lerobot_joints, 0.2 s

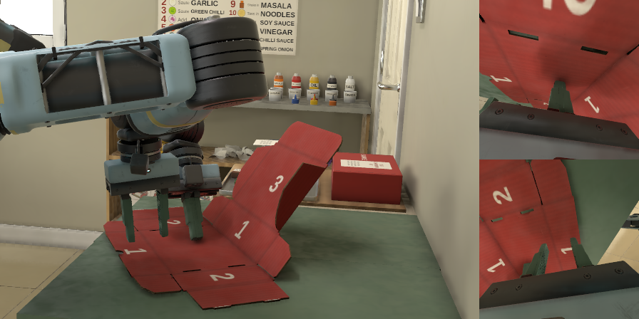R joints 131 11 -105 116 88 -75 14, 377 9 850, 9 0 -100, -100 -2 -9, 44. L joints 118 42 -103 109 98 -46 -30, 481 78 818, 2 -55 -84, 100 1 2, 0. Torso joints 358. Base. Camera 161 -1016 1192, 33 92 -20, 94 -33 4
{"right_j1.pos": 130.7, "right_j2.pos": 10.6, "right_j3.pos": -105.0, "right_j4.pos": 116.1, "right_j5.pos": 88.5, "right_j6.pos": -75.3, "right_j7.pos": 14.0, "right_grip.pos": 40, "left_j1.pos": 117.6, "left_j2.pos": 42.5, "left_j3.pos": -103.4, "left_j4.pos": 108.9, "left_j5.pos": 98.3, "left_j6.pos": -45.8, "left_j7.pos": -30.2, "left_grip.pos": 0, "t1.pos": 358.1, "forward.pos": 0.0, "left.pos": 0.0, "turn_left.pos": 0.0}

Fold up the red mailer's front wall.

{"right_j1.pos": 130.0, "right_j2.pos": 10.1, "right_j3.pos": -105.7, "right_j4.pos": 119.1, "right_j5.pos": 86.5, "right_j6.pos": -74.9, "right_j7.pos": 17.4, "right_grip.pos": 40, "left_j1.pos": 116.5, "left_j2.pos": 41.6, "left_j3.pos": -104.4, "left_j4.pos": 108.2, "left_j5.pos": 97.8, "left_j6.pos": -45.8, "left_j7.pos": -30.0, "left_grip.pos": 0, "t1.pos": 357.5, "forward.pos": 0.3, "left.pos": 0.1, "turn_left.pos": 0.0}
